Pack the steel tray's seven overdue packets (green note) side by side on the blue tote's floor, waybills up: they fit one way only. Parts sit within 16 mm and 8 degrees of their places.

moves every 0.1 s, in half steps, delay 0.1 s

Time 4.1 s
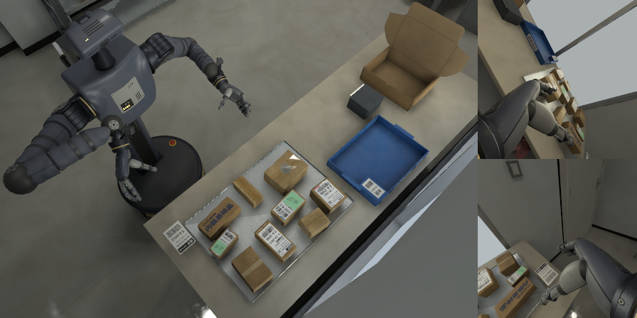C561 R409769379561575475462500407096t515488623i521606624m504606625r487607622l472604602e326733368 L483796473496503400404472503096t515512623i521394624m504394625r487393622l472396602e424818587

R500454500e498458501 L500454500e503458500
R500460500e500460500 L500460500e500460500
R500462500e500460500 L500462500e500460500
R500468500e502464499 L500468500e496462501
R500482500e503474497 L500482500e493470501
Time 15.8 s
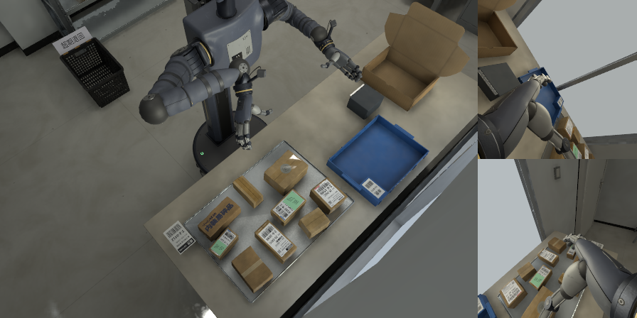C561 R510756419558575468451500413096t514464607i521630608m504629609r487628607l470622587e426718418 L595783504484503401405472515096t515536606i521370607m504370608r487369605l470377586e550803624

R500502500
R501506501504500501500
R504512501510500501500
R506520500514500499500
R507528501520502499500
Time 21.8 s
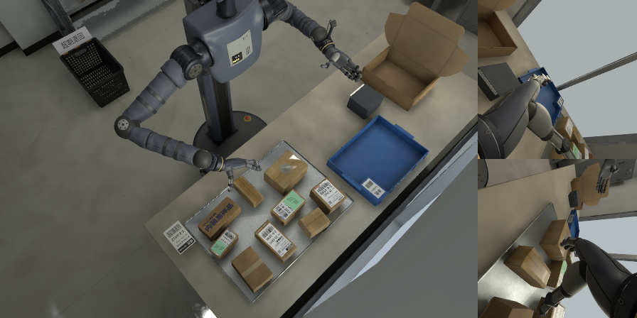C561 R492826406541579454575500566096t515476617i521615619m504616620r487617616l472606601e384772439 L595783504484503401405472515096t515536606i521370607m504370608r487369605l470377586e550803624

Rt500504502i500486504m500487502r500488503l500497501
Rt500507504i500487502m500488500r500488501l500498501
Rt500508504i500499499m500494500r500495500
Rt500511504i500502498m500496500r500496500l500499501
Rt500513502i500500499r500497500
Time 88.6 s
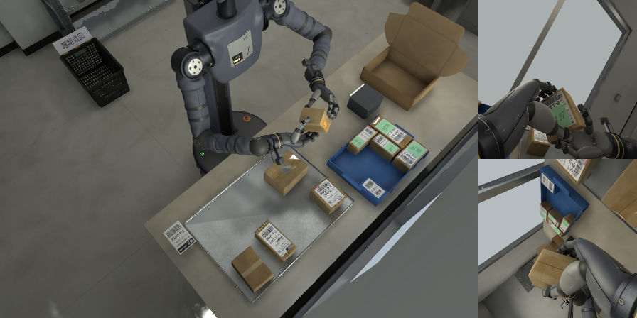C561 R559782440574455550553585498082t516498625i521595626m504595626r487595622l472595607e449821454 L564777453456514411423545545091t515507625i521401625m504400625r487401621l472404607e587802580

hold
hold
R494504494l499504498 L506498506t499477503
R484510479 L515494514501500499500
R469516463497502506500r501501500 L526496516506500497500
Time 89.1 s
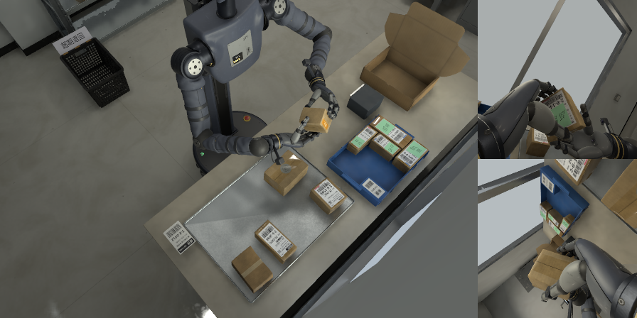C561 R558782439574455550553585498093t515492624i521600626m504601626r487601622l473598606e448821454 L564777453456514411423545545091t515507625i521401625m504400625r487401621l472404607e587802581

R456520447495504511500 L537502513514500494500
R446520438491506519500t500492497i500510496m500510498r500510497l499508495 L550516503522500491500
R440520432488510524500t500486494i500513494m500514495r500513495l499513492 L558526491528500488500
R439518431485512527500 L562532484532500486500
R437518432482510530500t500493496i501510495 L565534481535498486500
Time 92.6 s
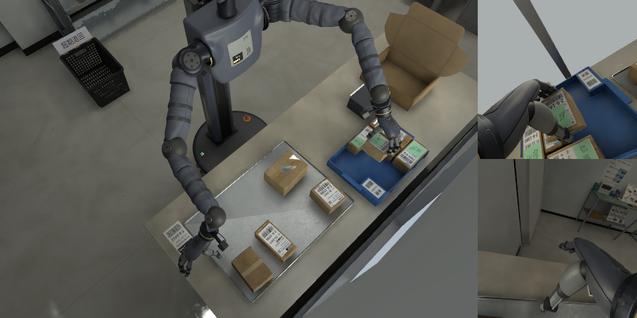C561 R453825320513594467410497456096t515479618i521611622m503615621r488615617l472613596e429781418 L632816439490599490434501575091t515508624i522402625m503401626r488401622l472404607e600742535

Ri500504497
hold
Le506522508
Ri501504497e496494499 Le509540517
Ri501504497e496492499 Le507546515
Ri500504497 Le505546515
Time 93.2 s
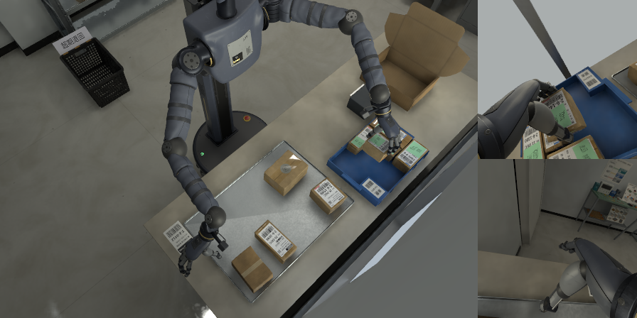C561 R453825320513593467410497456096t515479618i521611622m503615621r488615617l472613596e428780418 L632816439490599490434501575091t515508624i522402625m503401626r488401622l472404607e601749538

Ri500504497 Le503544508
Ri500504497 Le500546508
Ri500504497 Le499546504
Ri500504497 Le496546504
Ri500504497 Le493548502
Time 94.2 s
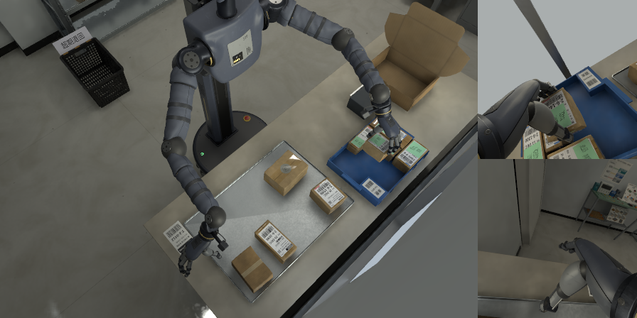C561 R453825320513593467410497456096t515479618i521611622m503615621r488615617l472613596e428780418 L632816439490599490434501575091t515508624i522402625m503401626r488401622l472404607e599771540

Ri500504497 Le477544486
Ri500504497 Lt498478503i500513502r501504501e477540484
Ri500504497 Le474538481
Ri500504497 Le471536478
Ri500504497 Le470534477
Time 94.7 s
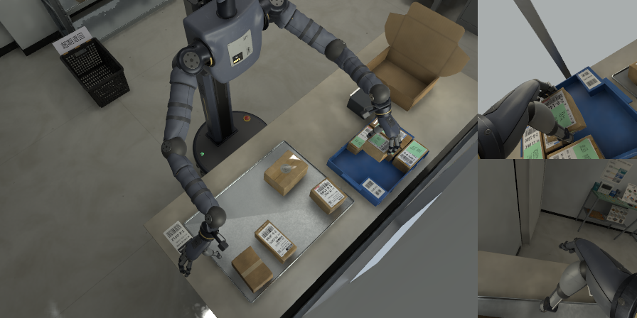C561 R453825320513593467410497456096t515479618i521611622m503615621r488615617l472613596e428780418 L632816439490599490434501575091t515508624i521402626m503401626r488401622l472404607e592783536

Ri500504497 Le468530475
Ri500504497 Le465528473
Ri501504497 Le472520477
Ri501504497 L499500501
Ri501504497
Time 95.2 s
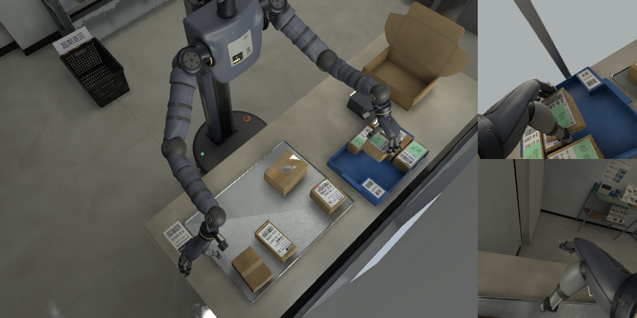C561 R453825320513593467410497456096t515479618i521611622m503615621r488615617l472613596e428780418 L632816439490599490434501575092t514508624i521402626m503401626r488401622l472404607e584791529

Ri500504497 Lt500478503r500504500
Ri500503497
Ri500503497
Ri500504497 L500504500503498500500
Ri500504497 L500510500507498498500
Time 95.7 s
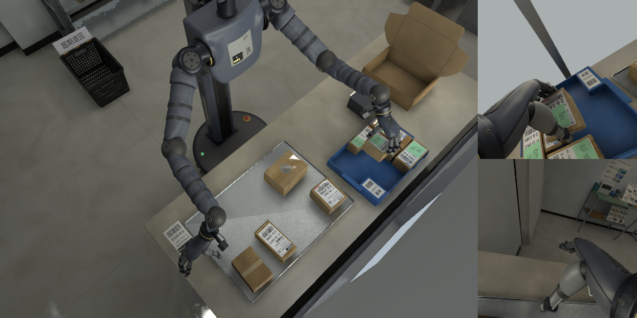C561 R453825320513593467410497456096t515479618i521611622m503615621r488615617l472613596e428780418 L632816439490599490434501575092t514508624i521402626m503401626r488401622l472404607e584791530

Ri500504497 L500520500507500498500
Ri500504497 L500528497507500498500
Ri500504497 L500536500
Ri500504497 L500540500501500499500
Ri501504497 L501546501
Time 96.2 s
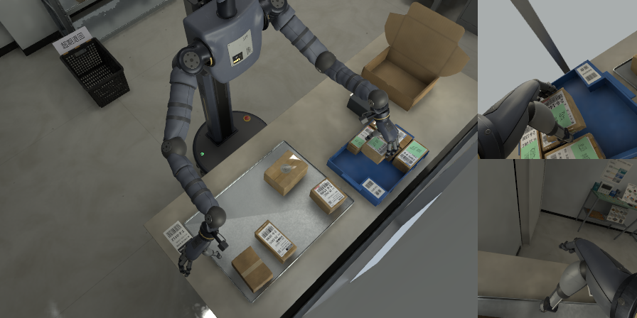C561 R453825320513593467410497456096t515479618i521611622m503615621r488615617l472613596e428780418 L632823439491600496433497575092t515508624i521402626m503401626r488401622l472404607e583791528

Ri501504497 L499546501t501479503r500505501
Ri500504497 L499540504
Ri500504497 L499532504
Ri500504497 L499520507
Ri500504497 L497510509
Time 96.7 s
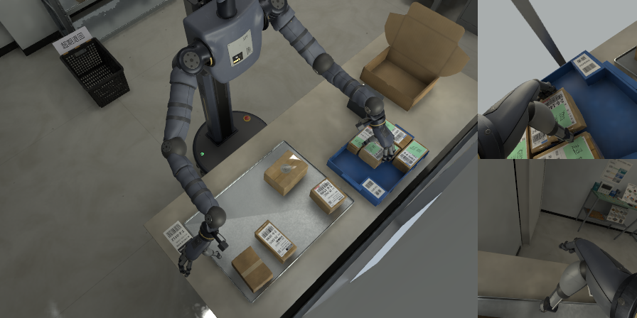C561 R453825320513593467410497456096t515479618i521611622m503615621r488615617l472613596e428780418 L632834439491600496433497575092t516508624i521402626m503401626r488402622l472404607e581794529

Ri500503497 L499502507
Ri500503497 Lt499480503i500511502m500505500r500503500
Ri501504497 Lt500491502i500505501m500502500r500501500
Ri501504497 L500500500t500501500i500499500m500499500r500499500
Lt500502499i500499500m500498500r500498500l500498499
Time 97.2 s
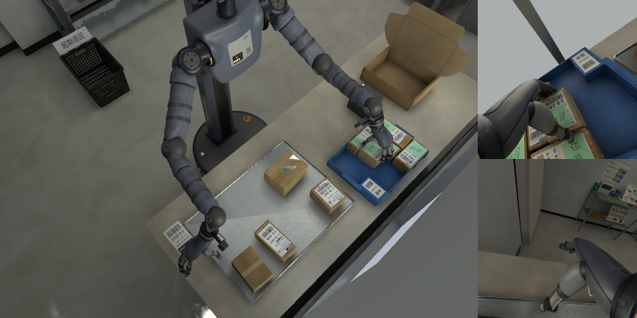C561 R453825320513593467410497456096t515479618i521611622m503615621r488615617l472613596e428780418 L632836441491600496433497575092t516508624i521401626m503401626r488401622l472404607e580796530

Ri500504497 Lt500502499i500498500m500497500r500497500l500497499
Ri500504497 Lt500502499i500498500m500496500r500496500l500496498
Ri500504497 Lt500505498i500492498m500493499r500492499l499490494
Ri500504497 Lt499504498m500494498l500492495
Ri500504497 Ll500494496
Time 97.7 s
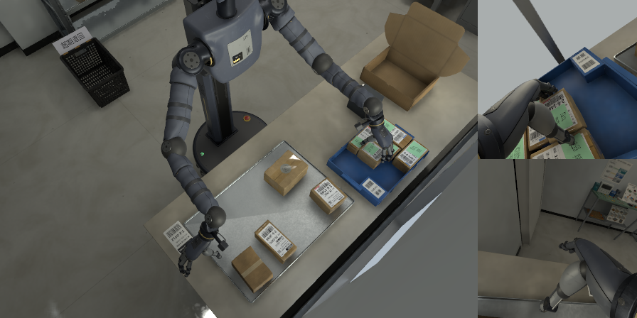C561 R453825320513593467410497456096t515479618i521611622m503615621r488615617l472613596e428780418 L632836441492600496433497575096t516513623i521396625m503396626r488396622l472399604e580796530

Ri500504497 Lm501498499r500498499
Ri500504497
Ri500504497 L499484501
Ri500504497 L499462501
Ri501504497 L494444503496502499500
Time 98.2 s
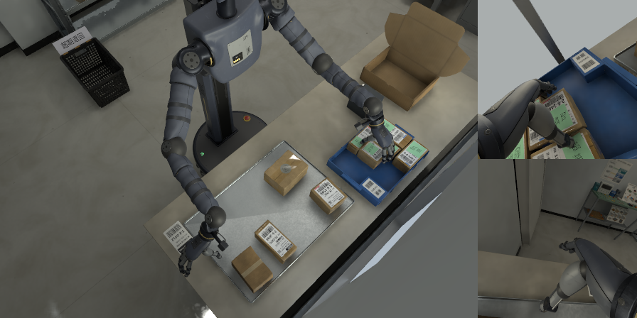C561 R453825320513593467410497456096t515479618i521611622m503615621r488615617l472613596e428780418 L631835441491600496433497575096t515515621i521392623m504391624r487391620l472393600e580796530

Ri501503497 L485436507490506499500t500502499i500498498m500498499r500498499l500498499
Ri501503497 L473440513484510499500t500506497i500494496m500494497r500494496l500494496
Ri500504497 L462448519479514499500m500494497
Ri500504497 L457456522473516499500r500496498l500497498
Ri500504497 L453462524470518499500
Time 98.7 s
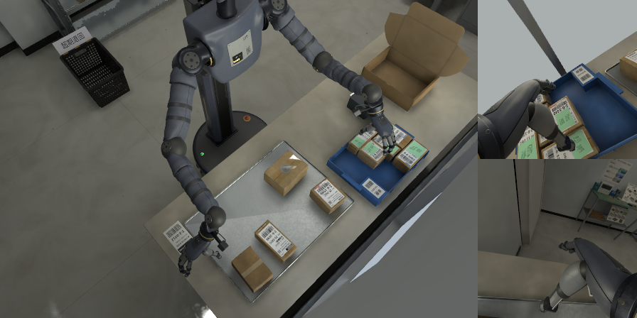C561 R453825320513593467410497456096t515479618i521611622m503615621r488615617l472613596e428780418 L626819443492599485439507579096t515520619i521387620m504387621r487386617l472388597e582799537

Ri500504497 L451464523467520499500
Ri500504497 L451464523467518499500
Ri500504497 L451464523469518501500
Ri500504497 L451464523470520499500
Ri500504497 L452464521470520499500
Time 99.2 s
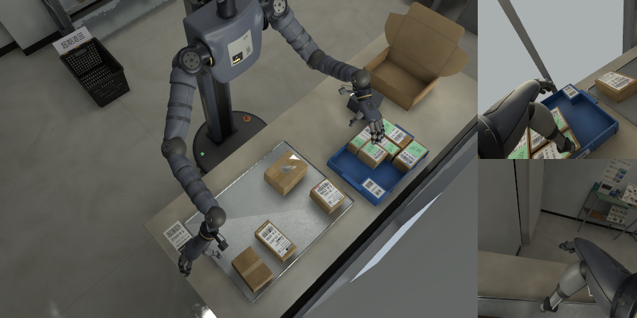C561 R453825320513593467410497456096t515479618i521611622m503615621r488615617l472613596e428780418 L613809448489590459453532582096t515521618i521386619m504385621r487384617l472388596e577810552

Ri500504497 L454466522467518499500
Ri501504497 L452466521467518499500
Ri501504497 L452466521470518499500
Ri501504497 L452466521470518499500
Ri500503497 L452466521467520499500
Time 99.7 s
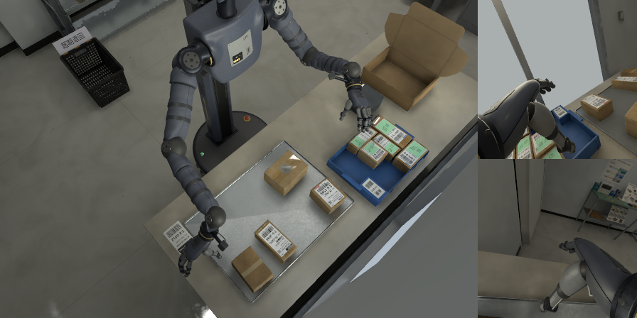C561 R453825321513593467410497456096t515479618i521612622m503615621r488615617l472613596e428780418 L599798453481575437468556576096t515521618i521386619m504385621r487384617l472388596e571816563

Ri500503497 L454466522467520499500
Ri500504497 L452466521470518499500
Ri500504497 L454466520470518499500
Ri500504497 L452466518469520498500
Ri500504497 L452466518467520499500
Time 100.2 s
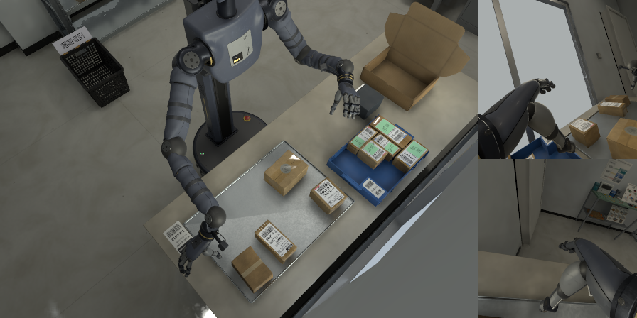C561 R453825321513593467410497456096t515479618i521611622m503615621r488615617l472613596e428780418 L586788458470555422481577561096t515521618i521386619m504385621r487384617l472388596e565821570

Ri500504497 L452466518467520499500
Ri500504497 L452468518470518499500
Ri500504497 L455468518472518498500
Ri501504497 L462472514476516499500
Ri501504497 L471478511480512501500
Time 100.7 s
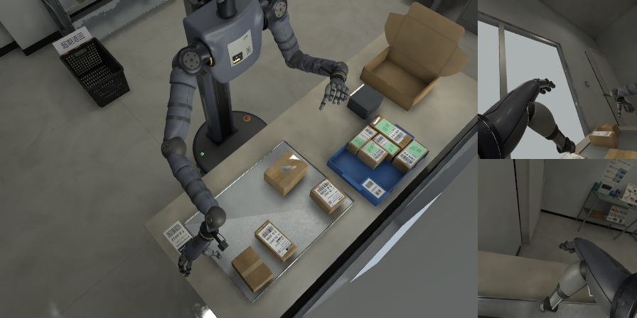C561 R453825320513593467410497456096t515479618i521611622m503615621r488615617l472613596e428780418 L572778463456532416491592539096t515521618i521386619m504385621r487384617l472388596e555825567

Ri500504497 L482488508489508500500e491504495
Ri500504497 Le503500503
Ri500504497
Ri500503497
Ri500503497
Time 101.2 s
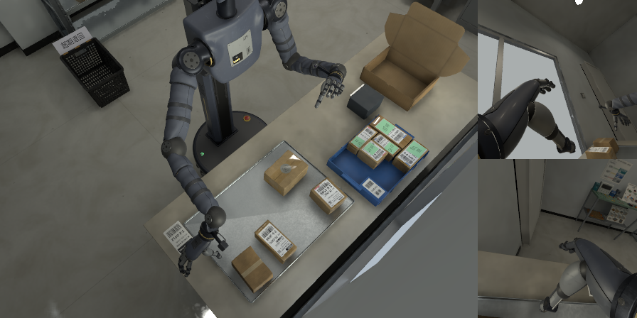C561 R453825320513593467410497456096t515479618i521611622m503615621r488615617l472613596e428780418 L568775465451524416494595531096t515521618i521386619m504385621r487384617l472388596e552826566

Ri500504497
Ri501504497
Ri501504497
hold
Ri500504497 L500502500
Ri500504497
Ri500504497 L500500500
Ri500504497 B500500502
Ri500504497 B500500514
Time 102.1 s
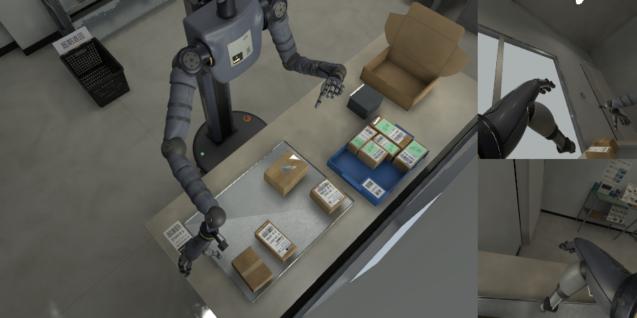C561 R453825320513593467410497456096t515479618i521611622m503615621r488615617l472613596e428780418 L568775464451524416493595531096t515521618i521386619m504385621r487384617l472388596e552826566

Ri500504497 B500500532
R507498501i500504497 L504500504 B500500548
Ri500504497 B500500555
Ri500504497 B500500551
Ri501504497 B500500537
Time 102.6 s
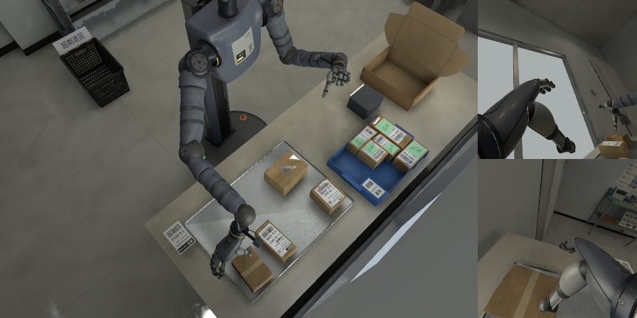C561 R487825320518593469418497443096t515479618i521611622m503615621r488615617l472613596e445780413 L579775480464524410489595530096t515521618i521386619m504385621r487384617l472388596e549826576

Ri501503497 B500500518
R493502497i501503497 L495500496
R493502497i500504497 L497500495
R497500500i500504497
Ri500504497
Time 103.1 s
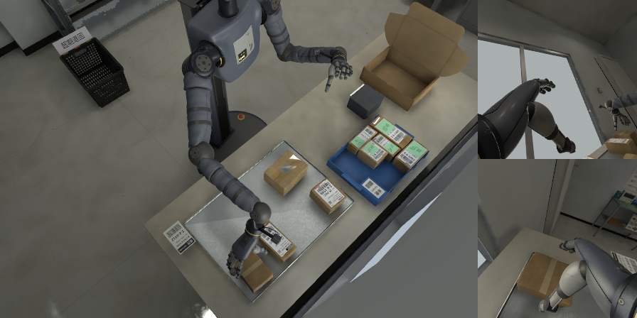C561 R497825321519593470421497439096t515479618i521611622m503615621r488615617l472613596e454780412 L582775485468524408488595529096t515521618i521386619m504385621r487384617l472388596e546826581

Ri500504497
Ri500504497
Ri500504497
Ri500504497
Ri500504497
Ri500504497
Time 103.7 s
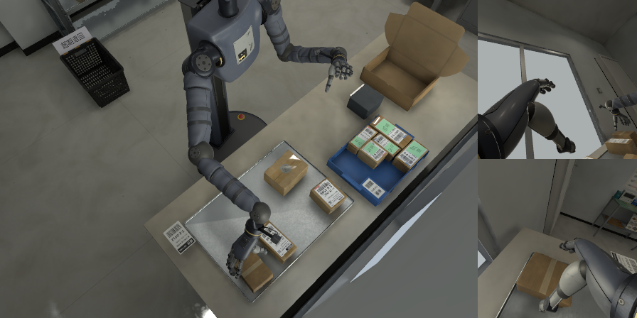C561 R497825321519593470421497439096t515479618i521611622m503615621r488615617l472613596e454780412 L582775485468524408488595529096t515521618i521386619m504385621r487384617l472388596e546826581

R502512499i501504497
R503528498i501504497
R506542498i500504497
R508548497500498500500t500503502i500500499m501497502r500497502l500497502
R505540497t500511506i500484504m501488505r500488505l500490507
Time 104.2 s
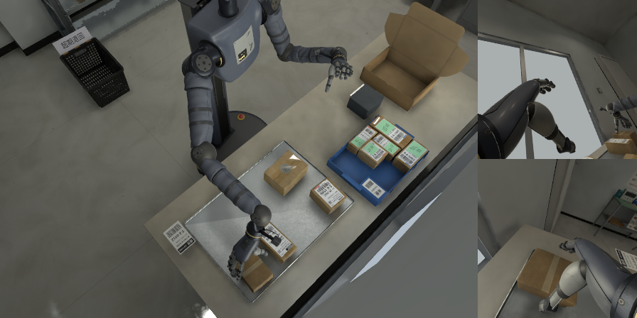C561 R498831321519594470421497439096t515479618i521611622m504615621r488615617l472612596e456781412 L582775485468524408488595529096t515521618i521386619m504385621r487384617l472388596e546826581

R503528498t500512506i500483503m500487504r500487504l500489507
R500514497t500512504i500487501m500488502r500488502l500490506
Rt500503501i500504499m500489501r500488500l500494504
Rt500505502i500503501m500498501r500492500l500495503
Rt500516504i500492501m500499500r500498501l500506497
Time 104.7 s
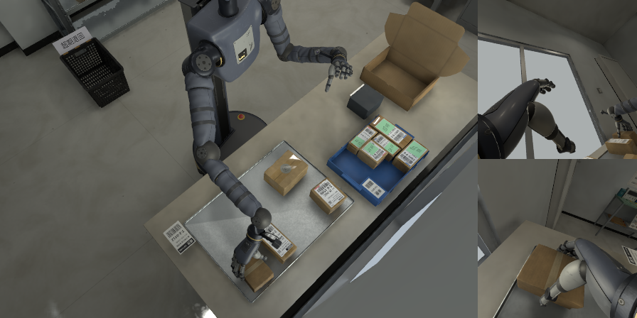C561 R498836320520593470421497439096t515486622i521601625m504598625r488598621l472600604e459783413 L582775485468524408488595529096t515521618i521386619m504385621r487384617l472388596e546826581

Rt500527505i500484501m500497500r500497501l500502499
Rt500531505i500484501m500494500r500495501l500498501
R500502500m500493500l500499501
Rr500494501l500499500
Rt499526504i499485502
Rl500498501
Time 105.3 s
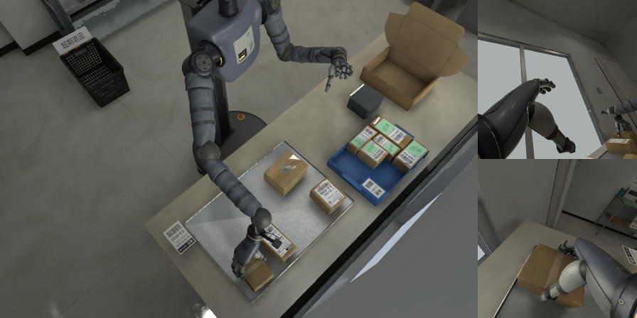C561 R499836320520594471421498438092t516491624i521598625m504598625r487598622l472602604e459783413 L582775485468524408488595529096t515521618i521386619m504385621r487384617l472388596e546826581

R500492500
R500478500
R502452499
R502428503
R510418515502500496500
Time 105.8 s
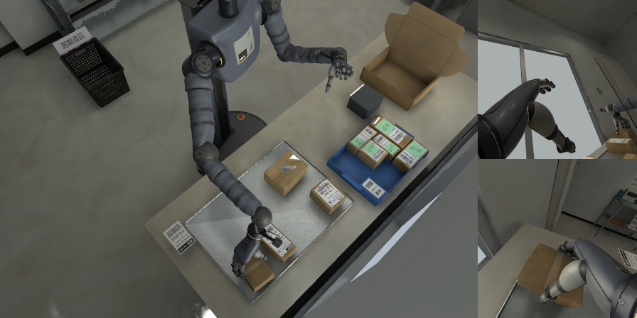C561 R499827320520593470421497439093t516490624i520598625m504598625r487597622l472600605e457781412 L582775485468524408488595529096t515521618i521386619m504385621r487384617l472388596e546826581

R520422528507498490500
R534436542514496485500t497527504i501485502e483482493
R548452557517496483500e489488495
R557460567519496479500
R561466572523494477500
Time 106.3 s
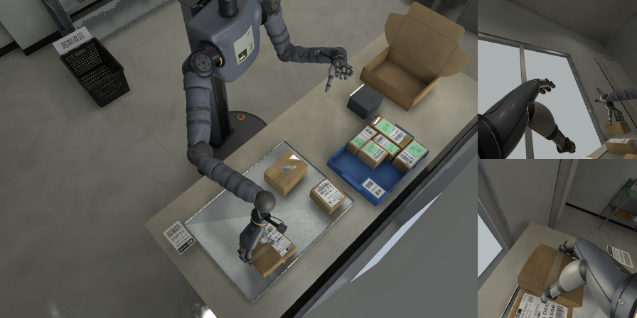C561 R508813331531593481423513437093t516490624i521598626m504598625r487597622l472600605e453777411 L582775485468524408488595529096t515521618i521386619m504385621r487384617l472388596e546826581

R563472575524494475500
R563478575524494475500
R563484575523494474500
R564486577523494474500e512514506
R563488578525492477500e515512507
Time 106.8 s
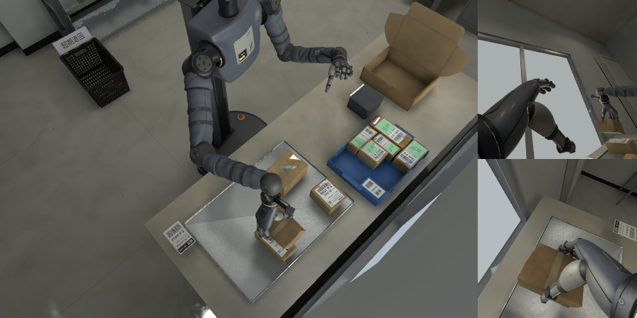C561 R526807352552585502433543439093t515490624i521598626m504598625r487598622l472600605e455780412 L582775485468524408488595529096t515521618i521386619m504385621r487384617l472388596e546826581

R561490579525492477500
R558494582527492479500
R553496582529492482500
R550496585530490484500
R550498587530490484500e518518512
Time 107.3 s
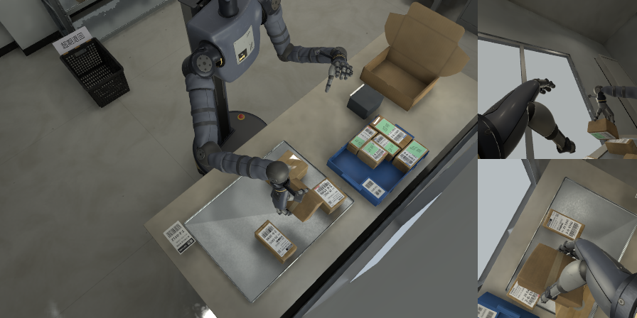C561 R542804375566570525447568449093t516490624i521598626m504598625r487598622l472600605e460785415 L582775485468524408488595529096t515521618i521386619m504385621r487384617l472388596e546826581

R550498587529490482500t498526504m500493501r501495500l499501500e510512507
R548498586529490482500e513516511
R550498587530490484500e511512509
R550498587530490484500i500484502l499503499e514514510
R547494587530488484500r501494501l499505497e522520517
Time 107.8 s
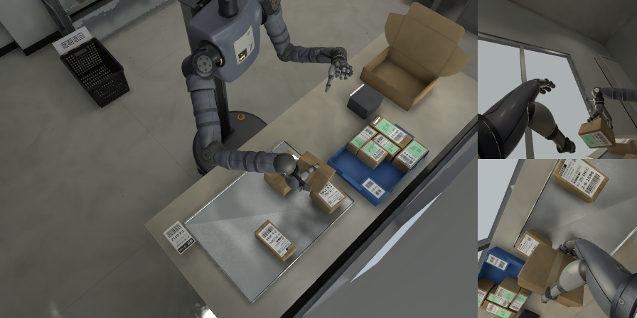C561 R556803399572549548463587467093t515491624i521598626m504599626r488598621l471602604e464790418 L582775485468524408488595529096t515521618i521386619m504385621r487384617l472388596e546826581

R545490588531488485500t499525504l501500500
R540480587531486488500
R535474588531484488500
R532466587531484488500e525506511
R530462587530482491500t501524504r500494501l500499501e523500508
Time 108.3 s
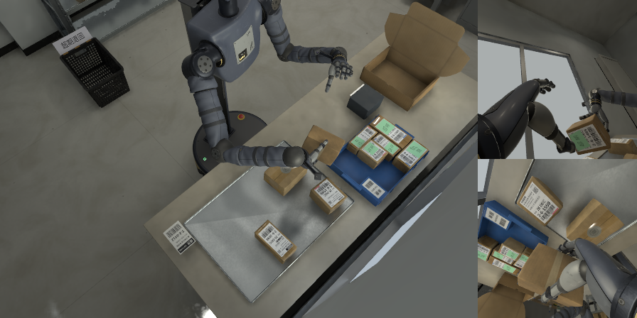C561 R568797427569521570478597492093t514491624i521598626m504599626r488599622l472603603e473796424 L582775485468524408488595529096t515521618i521386619m504385621r487384617l472388596e546826581

R527460586530482491500e533506516
R528462588532482490500
R530464587530482491500r500495500l500502499
R529466582529484492500
R523470570524486493500
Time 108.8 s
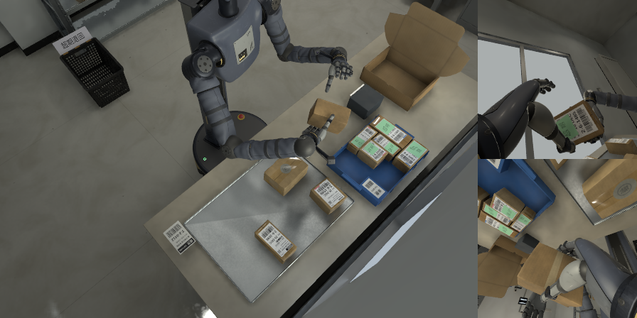C561 R574787448558497581485598514093t516491624i521598625m504599626r488598622l472603603e481798429 L582775485468524408488595529096t515521618i521386619m504385621r487384617l472388596e546826581

R517476554520490493500i499483502r500494501l500499500
R509486530512494496500
R503494510l500501499
Rl499504498
R500500500
hold
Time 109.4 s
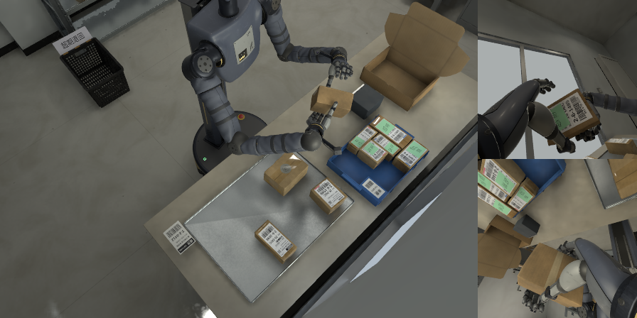C561 R577782458552485584487596525093t516491624i521598625m504599626r488598622l472606601e487800434 L582775485468524408488595529096t515521618i521386619m504385621r487384617l472388596e546826581

Le517492524
Rt499523504l500499501 Le540480553
Le551472565
Le550468560
Ri500483502l500498501 Le548464554
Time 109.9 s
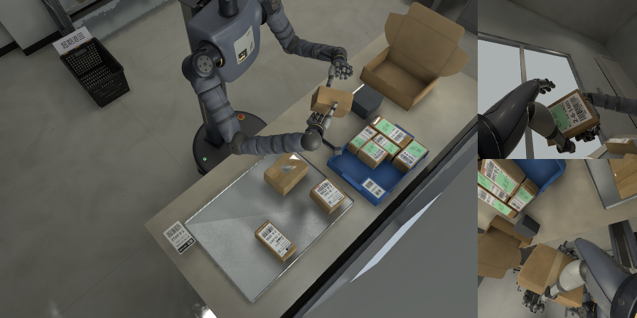C561 R578782458552485584487596525093t516490624i521598625m504599626r488598622l472605602e487800434 L582775485468524408488595529096t515521618i521386619m504385621r487384617l472388596e553823590

Le545462546
Rt498523504r501495500l500498501 Le541462540
Rl500498501 Le539462534
Le536462531
Rt498524504r500494501l500498501 Le528470522
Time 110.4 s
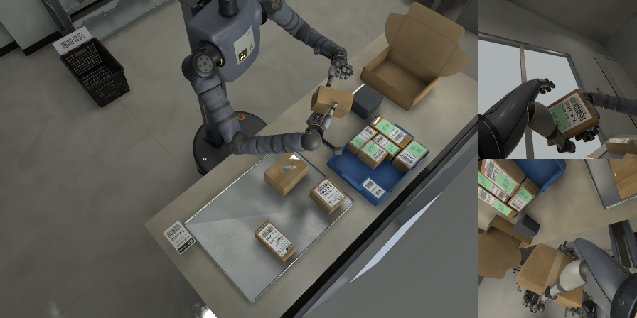C561 R577782458552485584487596525093t516490624i521598626m504598626r488598621l473600604e487800434 L582775485468524408487595529096t515521618i521386619m504385621r487384617l472388596e565813602

hold
hold
hold
B500500496
B500500485
B500500471
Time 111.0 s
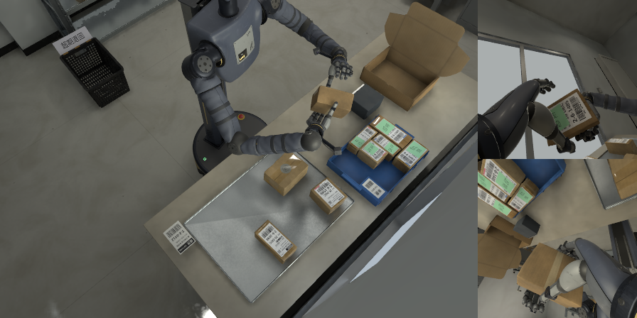C561 R577782458553485584487596525093t516490624i521598626m504598626r488598622l473600605e485800434 L582775484467524408488595529096t515521618i521386619m504385621r487384617l472388596e569809604

R496498498 L498498497 B500500459
R495498496 L496498495 B500500448
B500500439
R499500499 L497500500 B500500432
R499500499 L497500500 B500500427
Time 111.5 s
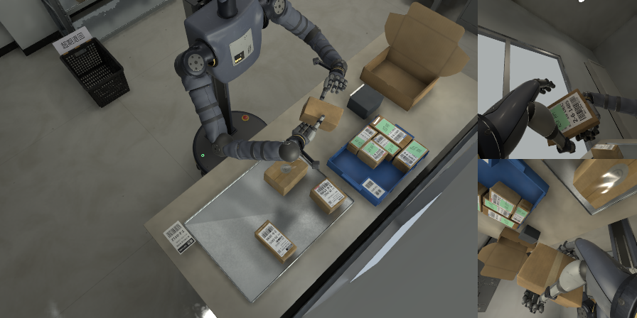C561 R562782442565485574491596527093t516490624i521598626m504598626r488598622l473599605e469800433 L571775467453524415492595531096t515521618i521386619m504385621r487384617l472388596e577809588

R497498500 B500500425
B500500425
Rt497523504i500483502m501493501r501495500l499500500 B500500427
B500500432
B500500440
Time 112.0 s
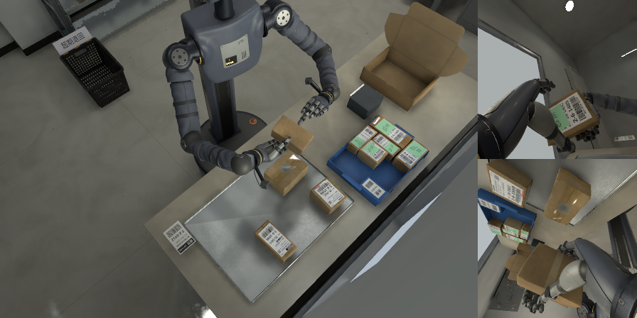C561 R530782421583485553499596528093t516490624i521598626m504598626r488598622l472599605e438800438 L545775443432524431501595532096t515521618i521386619m504385621r487384617l472388596e585809557

B500500449
B500500459
R504498501 B500500472
L503500503 B500500485
R506498502 L505500504
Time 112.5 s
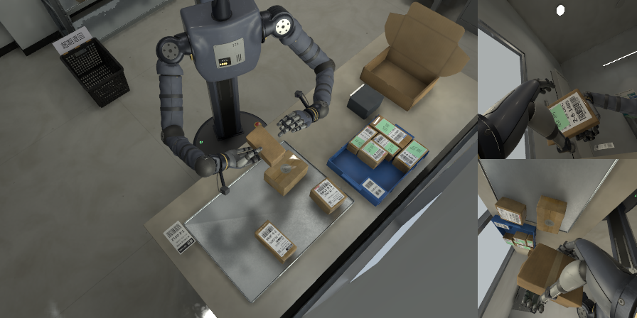C561 R507782412592485537504596528093t516490624i521597626m505598626r488597622l472600605e420800446 L526775431420524444507595531096t515521618i521386619m504385621r487384617l472388596e586809536

hold
hold
hold
hold
L491502489499504504500t500499500i500501500m500501500r500501500l500501501e482514485
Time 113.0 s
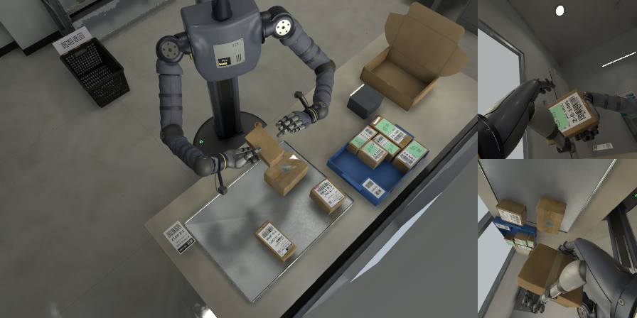C561 R506782412592485537504596528093t516490624i521597626m505598626r488597622l472600605e419800446 L526775431420524445507595531096t515521618i521386619m504385621r487384617l472388596e586809536

L484506478498508506500e462528468
L474510470498506506500e453532463
L468512470499504504500t500496503i500502502m500504503r500504503l500509506e454526466
L472508478t500490505i500509505m500512504r500511505l500515509
L481504487t500489505i500510506m500512504r500512504
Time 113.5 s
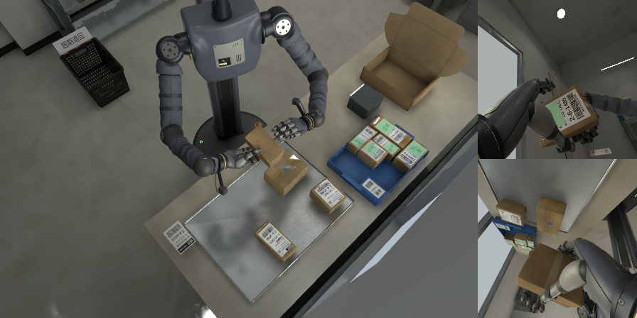C561 R506782412592485537504596528093t516490624i521597626m505598626r488597622l472600605e419800446 L520777425417520449505596529096t515518620i521387620m504388622r487387619l472393601e576815527

L491502495t500489503i500512504m500511502r500512502
Ri500483502m500494500r500495501l500501500 Lt500491502i500510502m500511501r500512500
L500500500t500502499i500510500m500512500r500512500l500503501
Lt500502499i500502500m500501500r500501500l500501501
Rt499523504l500503498 Lt500488502i499504501m500500501r500502501
